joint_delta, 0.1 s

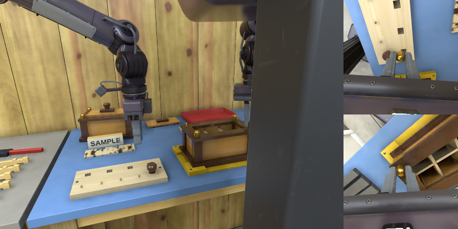R joints 95 24 -135 119 -49 -15 -160, 317 -114 122, 0 0 -100, 38 92 0, 17. L joints 66 64 -107 124 -62 -30 51, 284 235 109, 0 1 -100, 100 -5 0, 16. Torso joints 936. Base. Camera -297 173 351, 95 -6 -29, -8 -100 -4

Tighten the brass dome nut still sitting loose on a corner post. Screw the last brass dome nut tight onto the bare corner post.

R500500500501499500501492 L494407557469426518825484 B500500500
